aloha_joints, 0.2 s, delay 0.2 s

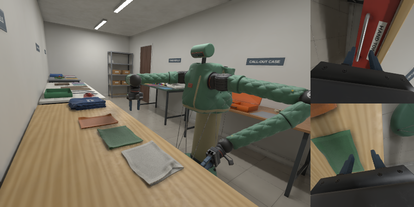R joints 85 28 -84 100 85 -94 -18, 762 1 963, 1 0 -100, -100 0 -1, 50. L joints 74 88 -125 126 -39 -45 31, 567 512 731, 91 0 -42, 42 0 91, 39. Torso joints 634. Base. Camera 1214 943 1264, -54 -81 -24, -84 55 6
[1.295, 1.538, -2.181, 2.196, -0.682, -0.791, 0.542, 0.36, 1.479, 0.491, -1.466, 1.754, 1.491, -1.640, -0.313, 0.46, 0.634, 0.000, 0.000, 0.000]

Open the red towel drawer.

[1.239, 1.448, -2.117, 2.095, -0.674, -0.789, 0.582, 0.33, 1.480, 0.491, -1.465, 1.755, 1.492, -1.641, -0.313, 0.46, 0.634, 0.000, 0.000, 0.000]
